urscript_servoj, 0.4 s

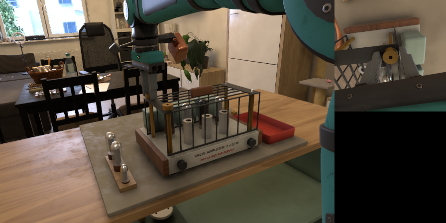R joints 25 4 90 0 86 81, 642 -267 213, 0 0 -100, 96 -27 0, 34. Camera 146 177 399, 65 -67 -35, -73 -68 -6
servoj([0.4316, 0.0691, 1.5667, 0.0044, 1.5024, 1.4150])
rq_move(176)

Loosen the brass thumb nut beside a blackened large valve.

servoj([0.4332, 0.0719, 1.5636, 0.0074, 1.5067, 2.4588])
